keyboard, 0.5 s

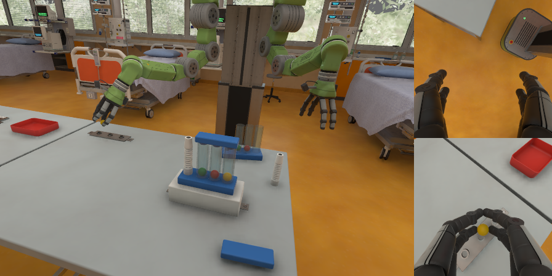R -423 337 873, -51 80 -30, -51 0 86, 0, tips 18 -6 147, 18 7 147, -18 17 146, -18 -18 147. L 437 278 831, -1 100 -1, -13 1 99, 126, tips 18 74 147, 18 -74 147, -18 -74 147, -18 74 147. Base. Camera 415, 2 41 91, 100 -5 0

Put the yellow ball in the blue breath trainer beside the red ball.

R> d104 r46 s44 q11 index 0 1 0
